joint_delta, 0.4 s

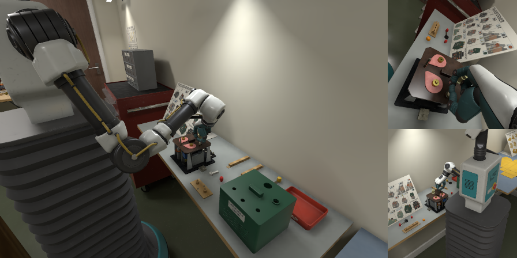R joints 11 19 103 52 -92 -53, 437 -229 918, 1 0 -100, 42 91 0, 0, tips 17 40 105, 23 49 105, 7 45 63, -10 42 57, -22 41 51. Torso joints 455. Base. Camera -36 -743 1333, 58 69 -44, 76 -65 -3

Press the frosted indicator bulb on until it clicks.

R492596507604506495500t501507498i498495498m500500500r499501499l500500500 B500500500
